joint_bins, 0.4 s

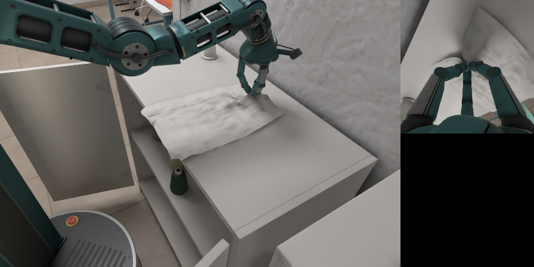R joints -41 55 49 12 -67 162, 543 428 847, 0 0 -100, -53 -85 0, 3, tips 0 -9 154, 10 6 155, -8 5 154. Torso joints 575. Camera 570 -262 1287, -19 72 -67, 97 26 1

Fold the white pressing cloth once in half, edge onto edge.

129 114 191 128 79 135 0 128 128 128 128 128 128 128 128 128 128
